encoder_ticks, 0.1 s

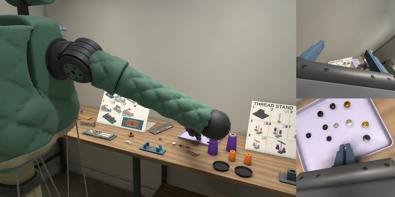R joints 31 60 -55 95 29 -56 -113, 784 -538 23, 52 -22 -82, -39 -92 0, 5. L joints 38 79 -19 111 -58 33 -12, 759 456 679, 71 -69 -13, -63 -71 33, 110. Torso joints 825. Base. Camera -615 -808 711, 87 39 -29, 41 -91 -1
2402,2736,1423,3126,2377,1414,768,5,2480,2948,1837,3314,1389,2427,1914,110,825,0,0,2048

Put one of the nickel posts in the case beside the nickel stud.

2402,2735,1422,3126,2377,1414,768,0,2480,2948,1837,3314,1388,2427,1914,110,825,0,0,2048
